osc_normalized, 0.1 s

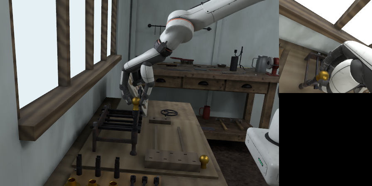R 615 42 229, -2 -4 -100, 96 -28 -1, 23, tips 21 44 176, 34 89 178, 8 89 178, -14 60 80, -31 59 73. Base. Camera 476 891 481, 15 -96 -26, -98 -16 5

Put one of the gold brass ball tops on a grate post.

[0.000, 0.004, -0.003, -0.005, 0.006, 0.000, 0.85, 0.000, -0.062, 0.013, 0.006, 0.025, 0.006, 0.000, 0.025, 0.012, 0.000, 0.000, 0.000, 0.000, 0.000, 0.000, 0.000, 0.000, 0.000]
